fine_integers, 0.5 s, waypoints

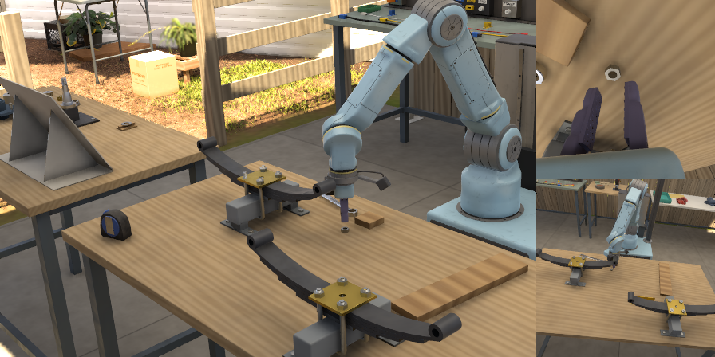R 481 -98 47, 1 0 -100, 67 75 1, 26. Camera 1645 1115 824, -57 -73 -37, -77 64 -7
48063,-9776,4710,11192,29282,82,2596

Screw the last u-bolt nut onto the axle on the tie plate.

47733,-10166,1458,11393,29204,85,2596
